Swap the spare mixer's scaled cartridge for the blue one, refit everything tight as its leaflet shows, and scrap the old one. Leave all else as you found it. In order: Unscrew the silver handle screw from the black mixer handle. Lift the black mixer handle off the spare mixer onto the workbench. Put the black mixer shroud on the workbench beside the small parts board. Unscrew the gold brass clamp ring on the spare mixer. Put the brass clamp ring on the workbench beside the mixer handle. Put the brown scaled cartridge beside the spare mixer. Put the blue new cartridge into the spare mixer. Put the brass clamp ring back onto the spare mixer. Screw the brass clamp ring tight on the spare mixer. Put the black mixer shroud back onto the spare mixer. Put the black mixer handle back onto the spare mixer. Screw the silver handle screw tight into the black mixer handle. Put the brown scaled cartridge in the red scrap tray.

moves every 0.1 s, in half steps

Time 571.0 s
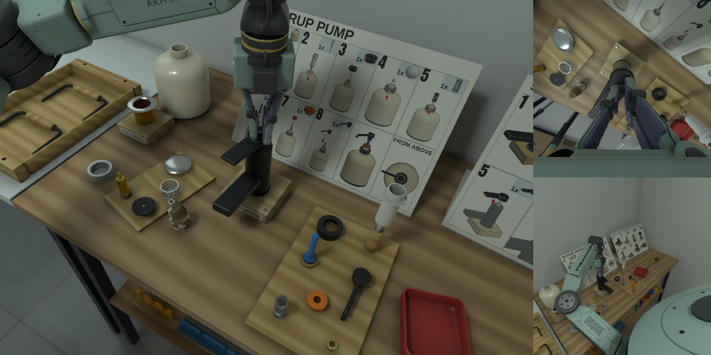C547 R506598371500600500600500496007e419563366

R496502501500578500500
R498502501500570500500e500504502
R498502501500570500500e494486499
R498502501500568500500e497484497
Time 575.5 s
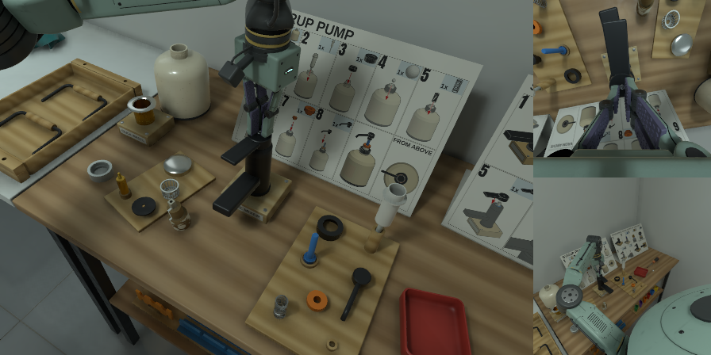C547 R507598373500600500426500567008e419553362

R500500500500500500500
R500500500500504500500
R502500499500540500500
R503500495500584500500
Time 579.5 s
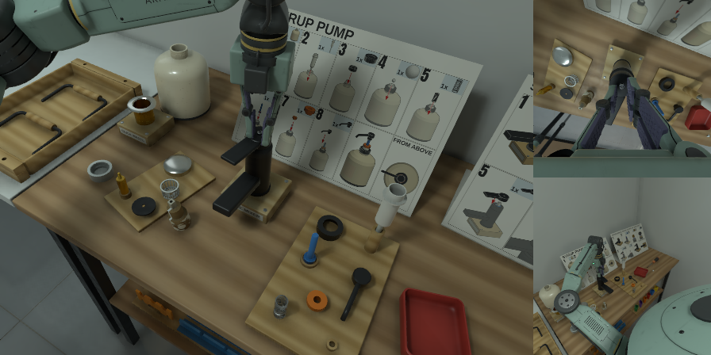C547 R506598370500600500598500479015e419561366

hold
hold
hold
hold
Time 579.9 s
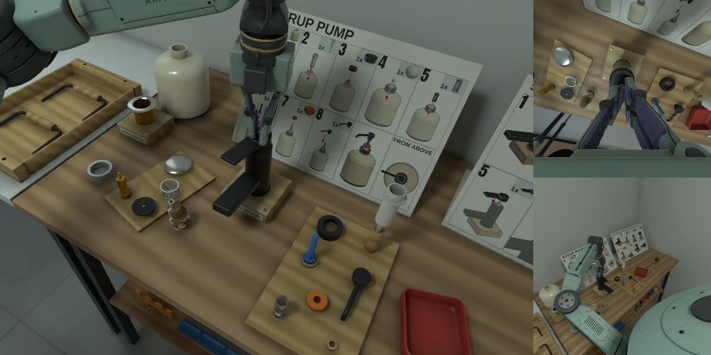C547 R505598370500600500598500479007e419561366

hold
R500500500500508500500
R500500502500530500500
R498500501500550500500e498504501
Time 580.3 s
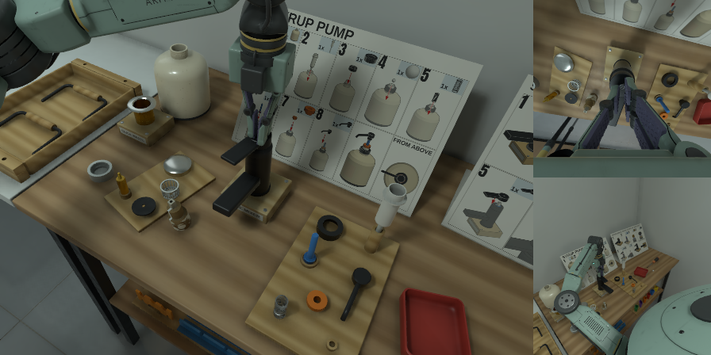C547 R505598371500600500593500464007e419562366

R498502501500558500500
R498502501500558500500
R498502501500558500500e499506504
R498502501500558500500
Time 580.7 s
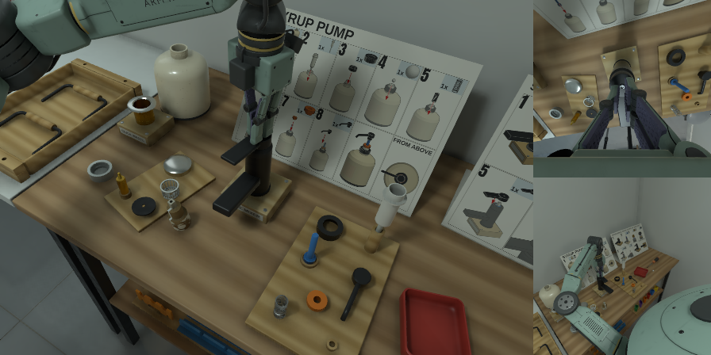C547 R505598371500600500569500428008e418563367

R500502502500558500500
R500502502500548500500
R500502500500526500500
R500502500
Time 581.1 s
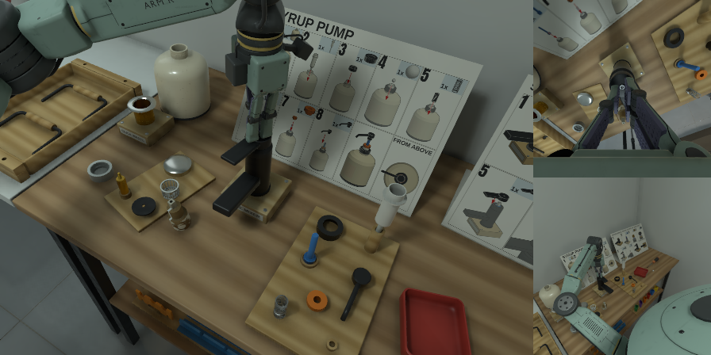C547 R504598371500600500546500411007e418565367

hold
hold
R500500500
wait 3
R500500500500500500514
R500500500500500500510e498492500
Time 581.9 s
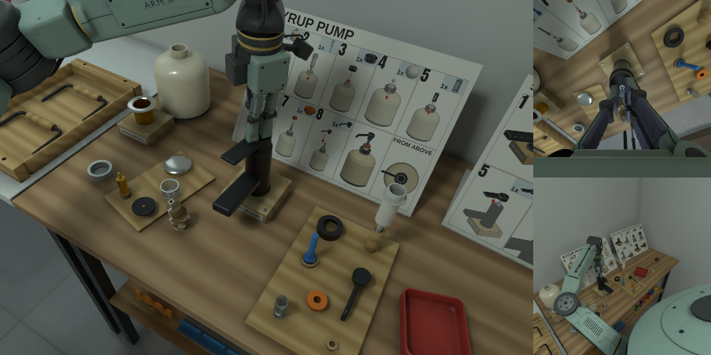C547 R504598371500600500546500411010e419565367

Re497488497
R500502498
R502502499500498500500
R502502500500492500500e498492500
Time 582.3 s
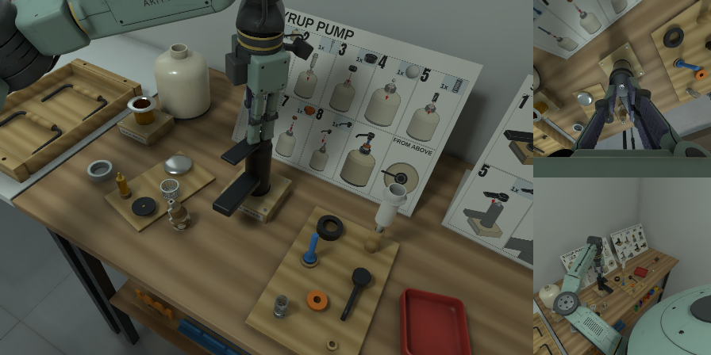C547 R504598371500600500547500412017e418564367

R500502500500488500500e495484497
R500502500500486500500
R500502500500488500500
R502502500500494500500
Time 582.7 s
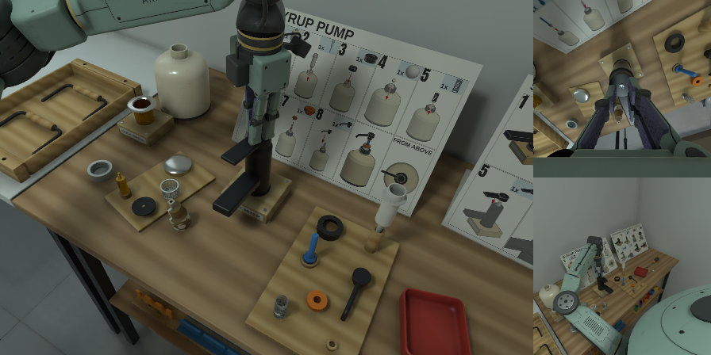C547 R504598371500600500555500416017e418562366

hold
hold
R500502502500498500520
hold
R500502500500500500500
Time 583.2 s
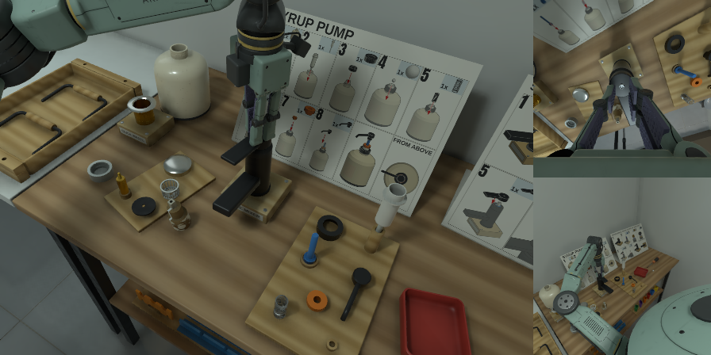C547 R504598371500600500556500417025e418562366

hold
hold
hold
hold
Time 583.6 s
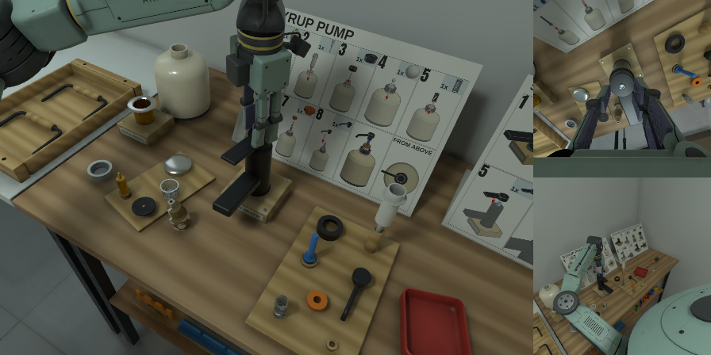C547 R504598371500600500556500417037e418562366

R500486500
R497462497
R473454485508494492500e461470500
R437466465519486484500e402470510
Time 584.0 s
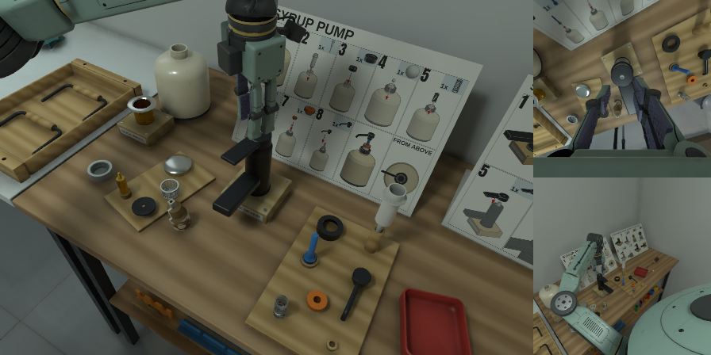C547 R500591369504600505558502419037e415558366

R409488452522480477500e365480511
R402508446523480473500
R403524444523480473500
R405536445519480474500e374516490
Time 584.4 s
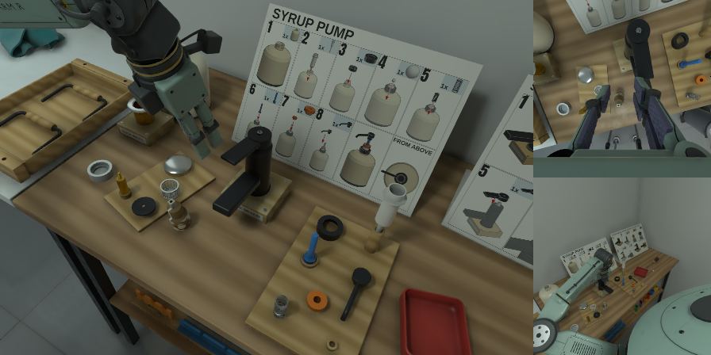C547 R479594357522594525571503429037e385557367

R421560455514484477500e397526490
R451586473510490486500e435538498
R475592485504494493500e466540504
R491568494e488530505
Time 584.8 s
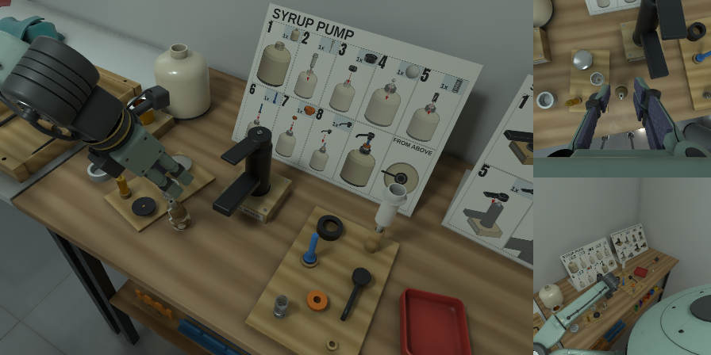C547 R470610352529590533576500435037e369563366

R497542497
R500516500
R500502500
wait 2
R500502500
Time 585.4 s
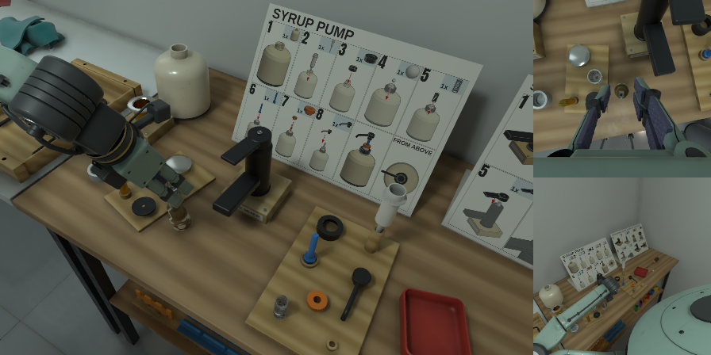C547 R469614351529590533576500434037e368566366

R498518500
R498534500
R498540501
R498536500
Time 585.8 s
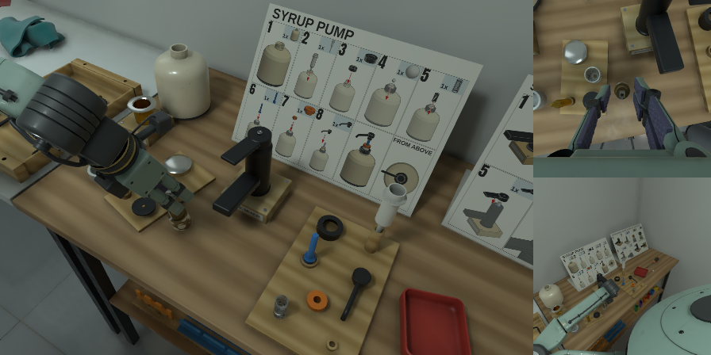C547 R469620352529590533575500434037e368569367

R500520500
hold
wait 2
R500500500500500500462
hold
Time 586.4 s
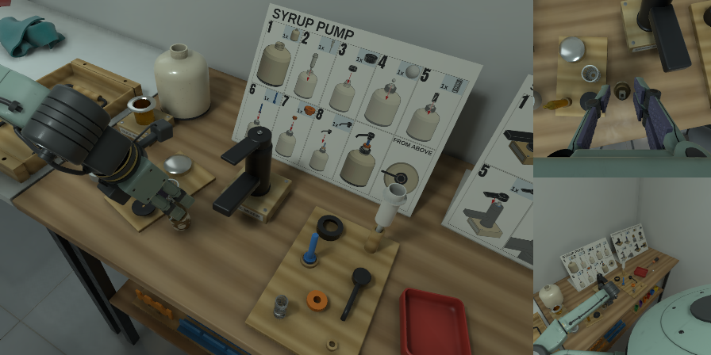C547 R469623352529590533576500434037e368570368

hold
hold
hold
hold
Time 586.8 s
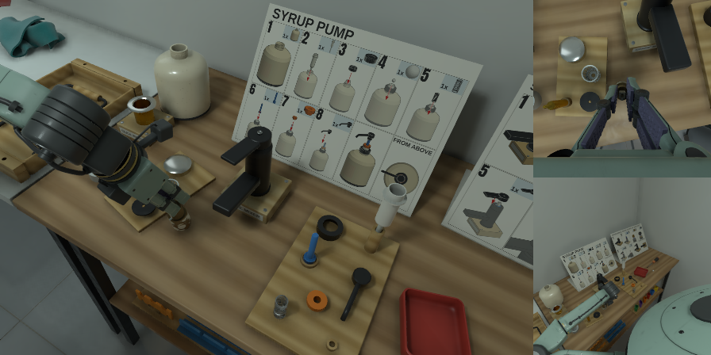C547 R469623352529590533576500434010e368570368

hold
hold
hold
hold
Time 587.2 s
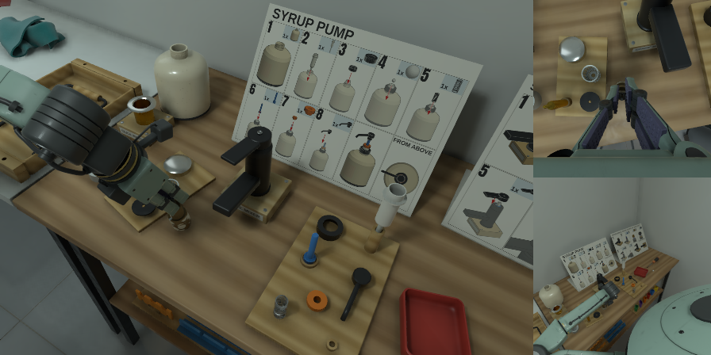C547 R469623352529590533576500434009e368570368

R499486498
R495462495
R494432492e494464490
R492406490e496450484
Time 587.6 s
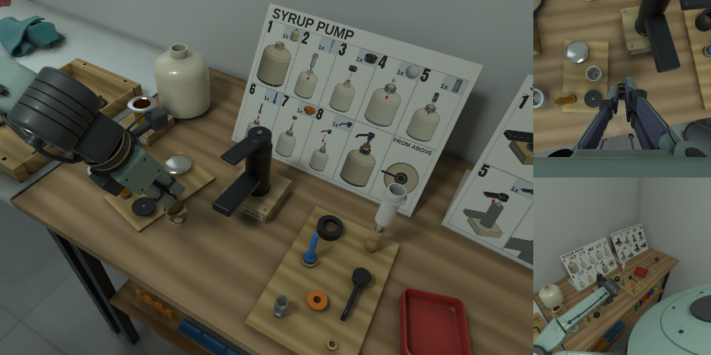C547 R468614350529590533576499434009e368566366

R498394485500502502500e505450487
R509392480500504502500e523450489
R539414469500510502500e552452497
R577450458500516502500
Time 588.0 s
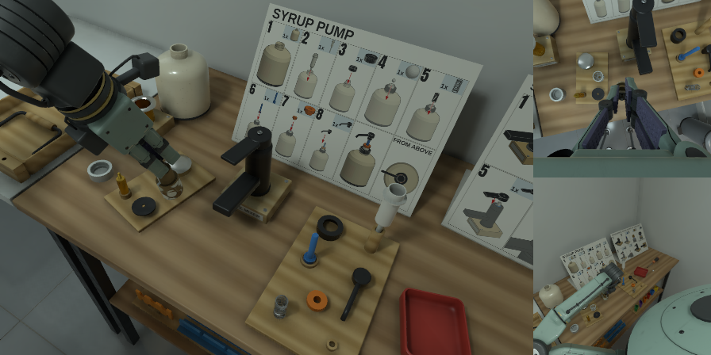C547 R471592346530590531573500432009e373555364

R601478452500520502500e623494519
R608496451498522500500e626512518
R609504452498524500500e619504504
R609504452500522500500e608492490
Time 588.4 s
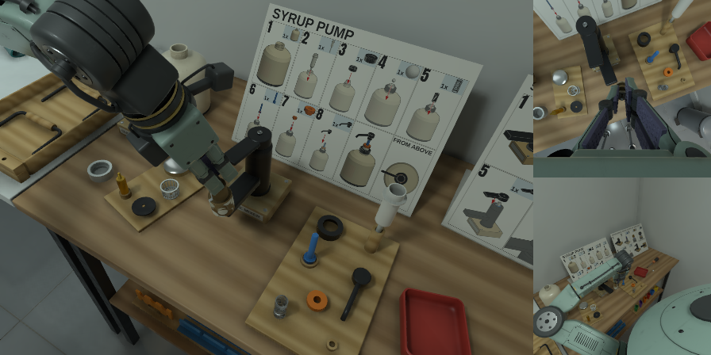C547 R494590335532591525561500421009e399554366

R610502450500522498500e616516491
R610504450500524498500e616532489
R609506452499524498500e605522477
R609504452499522498500e595510469
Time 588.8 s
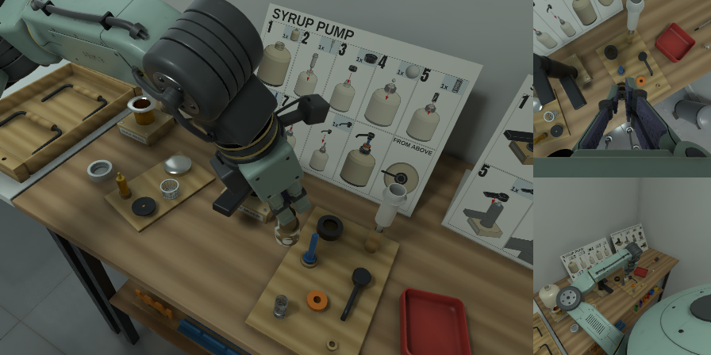C547 R518591324536592519546500411009e424558363

R608504451501522496500e590508463
R609504452501522496500e588508456
R611504452501522496500e585510452
R612504450501524496500e582510445
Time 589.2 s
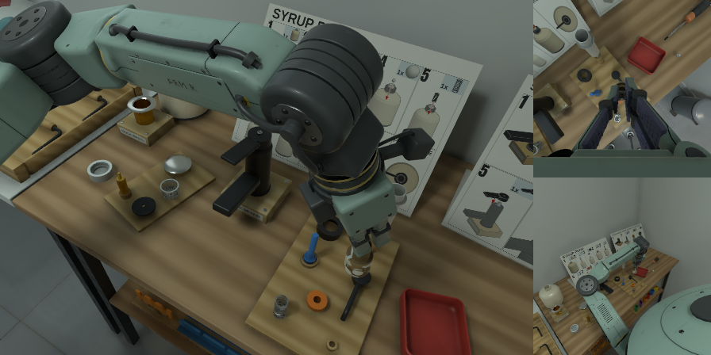C547 R542592313539591513531500405009e444559352

R609510454501522494500
R608520458500522494500
R594542472501518494500
R571570489501512496500e538540473
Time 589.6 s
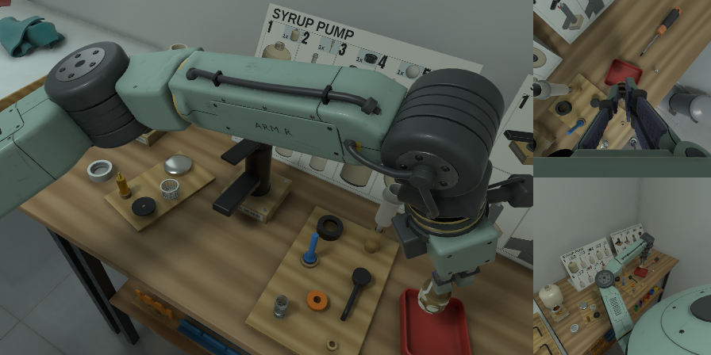C547 R564597304542591507516500401009e461565340

R547578504501508496500e520540493
R524566510e507534506
R512544511
R502516507
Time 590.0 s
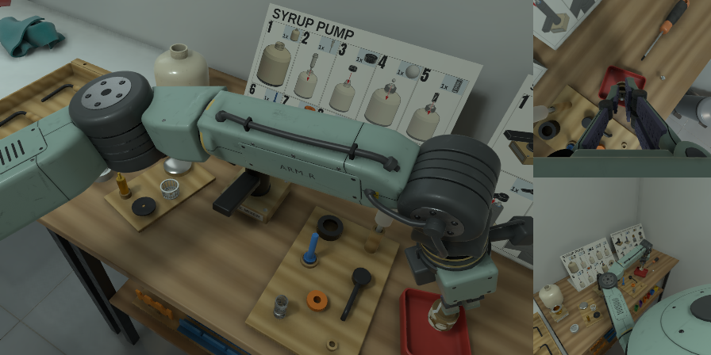C547 R571611305543590505512500401009e464572339

hold
R500500502
hold
hold
hold
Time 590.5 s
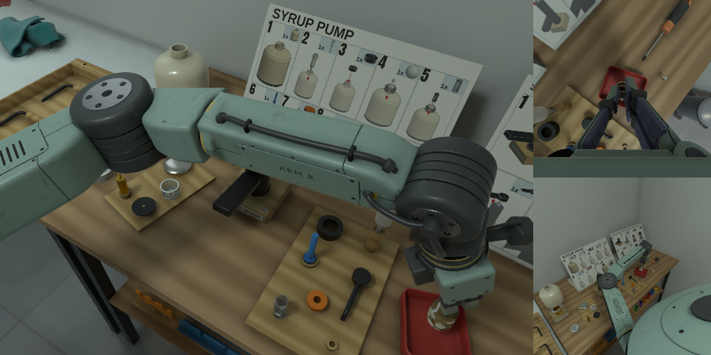C547 R571611305543590505512500401009e464572339

R500516500
R500530500
R500536502
R500534500
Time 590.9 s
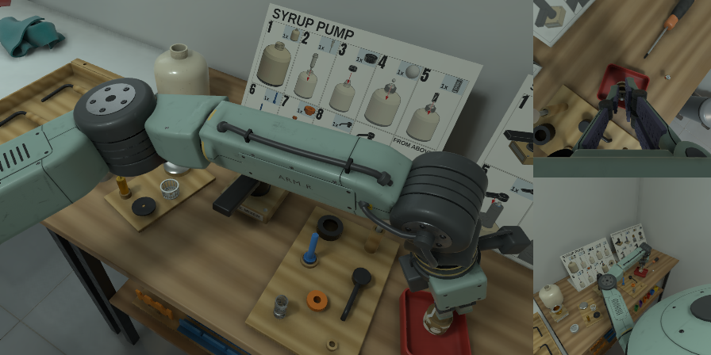C547 R571617305543590506512500401009e464575340

R500530500
R500524500
R500512500
hold
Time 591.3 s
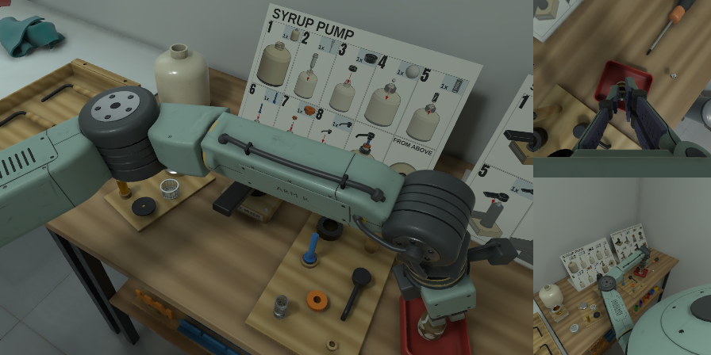C547 R571622305544590505512500401009e464578340

hold
R500500500500500500535
hold
hold
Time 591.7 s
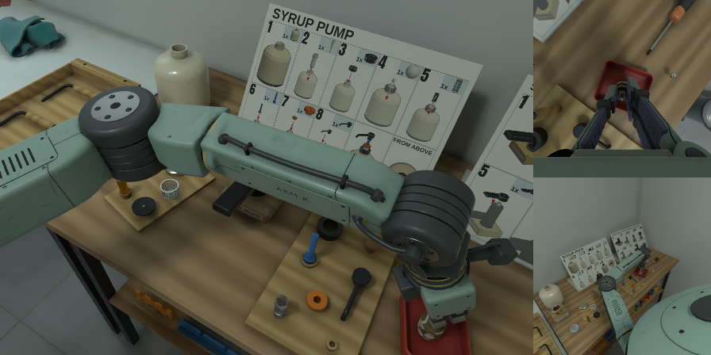C547 R571622305544590505512500401018e464578340

hold
hold
hold
hold
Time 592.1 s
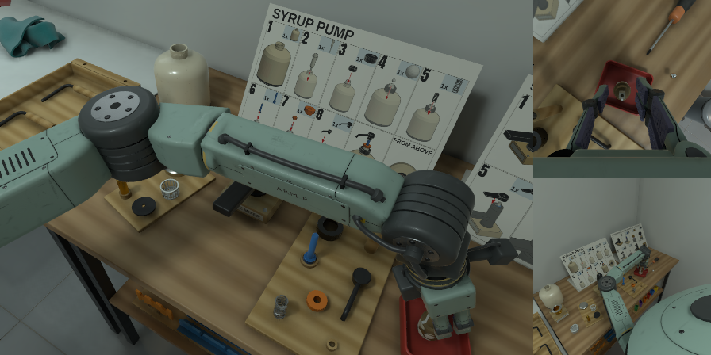C547 R571622305544590505512500401044e464578340

hold
R500486500
R500462500e499476496
R494434499e497460495
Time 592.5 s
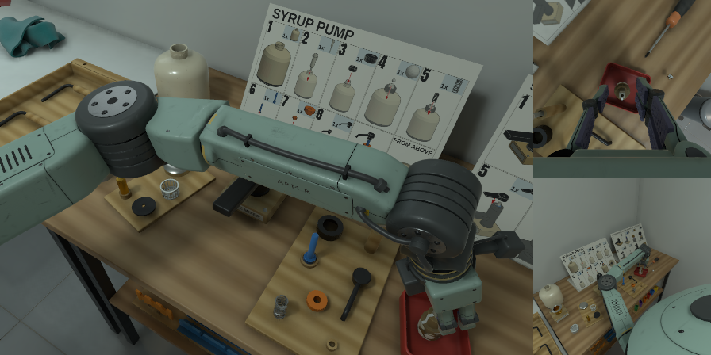C547 R571616305544590505512500401044e464576340

R485406496e493452494
R464404495e480452507
R436422492e462456525
R428448492
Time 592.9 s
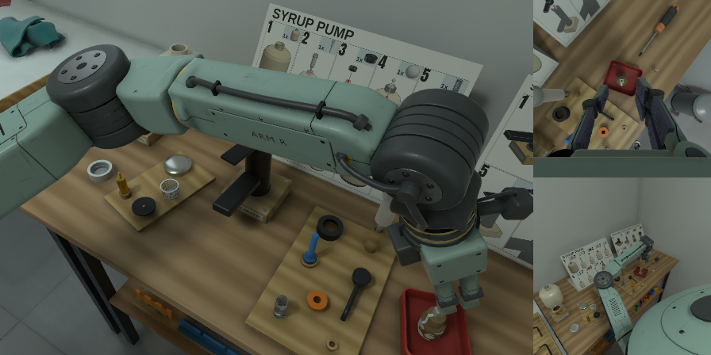C547 R561597304544590506512500401044e459565342

R439468495
R462484496
R482496497
hold
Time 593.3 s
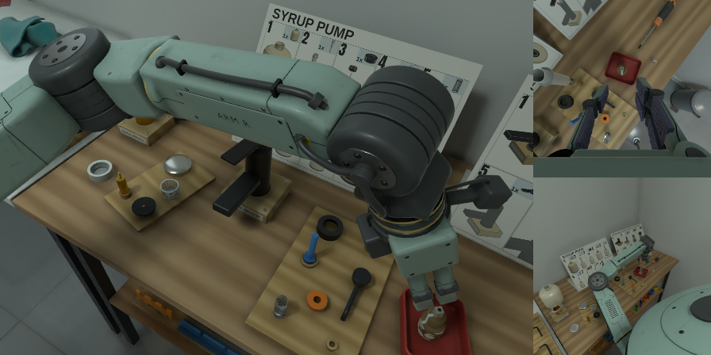C547 R554594303544590506512500401044e453563347

R500502500
hold
hold
hold
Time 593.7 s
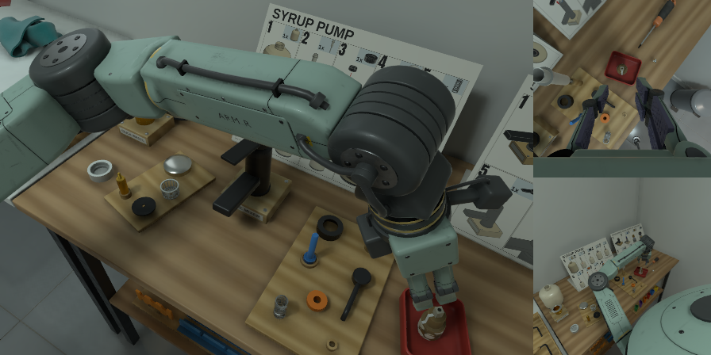C547 R554594303544590505512500401044e454563346

R500500500
hold
hold
hold
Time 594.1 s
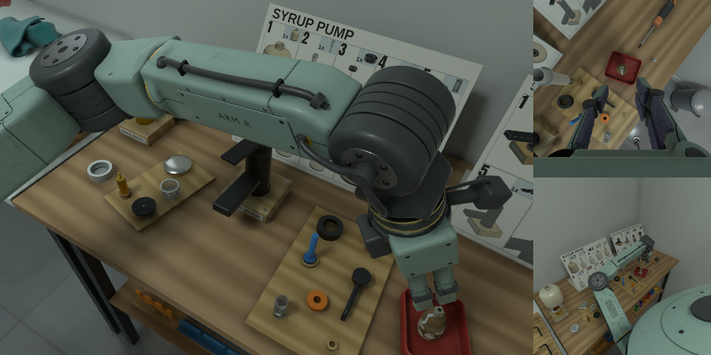C547 R554594303544590505512500401044e454563346

done
